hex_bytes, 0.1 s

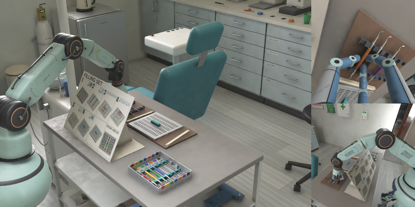R -209 986 1951, 7 100 6, 76 -10 64, 17, tips 0 -17 146, 14 8 146, -14 8 146. Base. Camera 1015, -1 44 90, 100 3 0

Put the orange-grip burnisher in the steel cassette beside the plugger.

800800800800800800E1A800800800800800800800800800800800800
